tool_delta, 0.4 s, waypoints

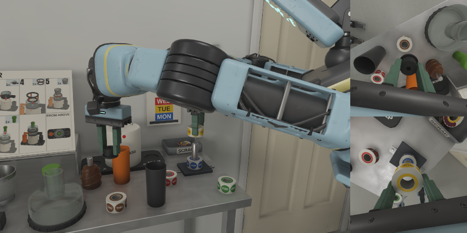R 85 276 853, 0 100 -1, 40 0 92, 54. L -172 261 629, -1 100 0, -94 -1 34, 31. Base. Camera 434, 0 26 97, 100 -1 0

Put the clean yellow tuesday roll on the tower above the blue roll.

R501500538500500500496 L500500500500500500488 B500500500
